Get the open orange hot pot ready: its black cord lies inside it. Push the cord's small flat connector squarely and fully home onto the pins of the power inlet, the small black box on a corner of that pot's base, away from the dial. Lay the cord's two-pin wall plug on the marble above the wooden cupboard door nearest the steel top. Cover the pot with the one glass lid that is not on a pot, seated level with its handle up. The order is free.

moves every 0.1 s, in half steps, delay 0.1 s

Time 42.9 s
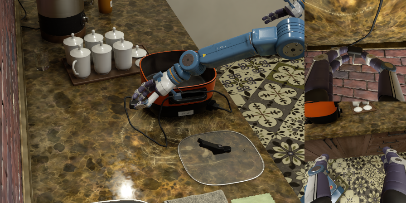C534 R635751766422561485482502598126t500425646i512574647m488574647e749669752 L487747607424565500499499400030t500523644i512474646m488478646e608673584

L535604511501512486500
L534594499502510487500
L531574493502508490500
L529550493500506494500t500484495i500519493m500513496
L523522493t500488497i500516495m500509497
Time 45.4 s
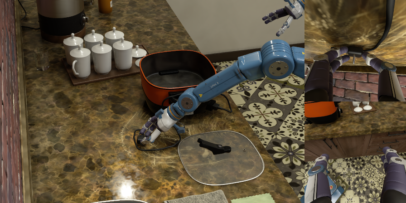C534 R635751766422561485482502598126t500425646i512574647m488574647e749669752 L493785611433574509488502401030t500524645i512475646m488479646e601694591

Lt500503500i500497500m500497500
Lt500505500i500495500m500494500
L514496495t500510500i500490500m500486501
Li500492500m500485501
Lt500506500i500496500m500490501
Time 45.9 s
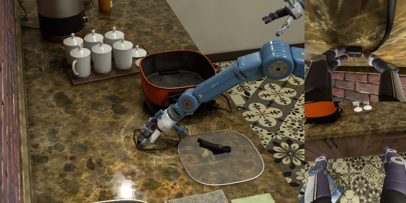C534 R635751766422561485482502598126t500425646i512574647m488574647e749669752 L492786611434574509488502401045t500532645i512468646m488471646e601695591

Lt500502500m500497500
Li500501500m500501500
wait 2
L519472497500500500500t500502500i500499500m500499500
L523448495
L527426491t500501500
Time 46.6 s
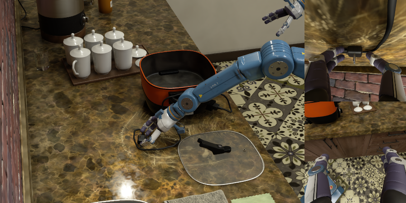C534 R635751766422561485482502598126t500425646i512574647m488574647e749669752 L492784611434574510488502401053t500535645i512466646m488466647e601693590

L536416486499496499500
L555424471496490490500
L577446454494482484500
L597470441494476481500
L608490434494472481500
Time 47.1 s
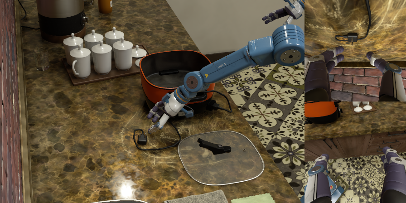C534 R635751766422561485482502598126t500425646i512574647m488574647e749669752 L501766606438578505494501400055t500536645i512465646m488465647e607676581

L612496433492470486500
L609492441490472493500
L601480453491474502500
L593472466494476511500
L592476476499480517500
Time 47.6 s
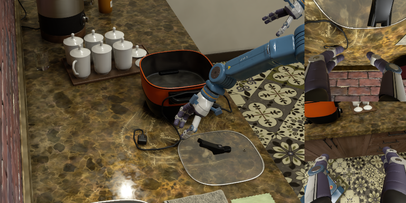C534 R635751766422561485482502598126t500425646i512574647m488574647e749669752 L528762592443581486519496402055t500536645i512465646m488465647e620666557

L590488480502484520500
L586512478502488514500
L578532475501490504500
L565536476500492500500
L552528477
